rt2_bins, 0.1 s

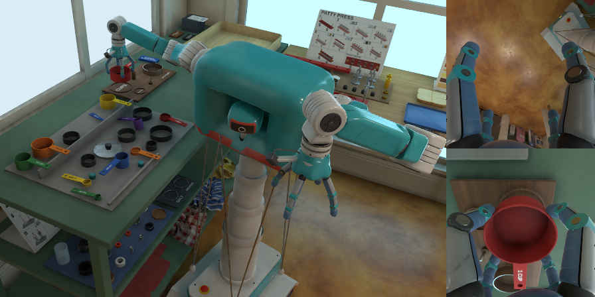R -81 -794 103, 1 0 -100, -53 -85 0, 89, tips 0 -52 123, 51 0 123, 0 51 123, -51 0 123. L 421 371 366, 1 0 -100, 1 -100 0, 126, tips 0 73 123, 73 0 123, 0 -73 123, -73 0 123. Base. Camera 1117 613 987, -68 -45 -58, -60 80 7

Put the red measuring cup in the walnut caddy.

0 128 128 124 128 128 129 104 128 128 128 128 128 128 128 128 128 128 128 128 128 128 128 128 128 128 0 128 128 128 128 128 128 128 128 128 128 128 128 128 128 128
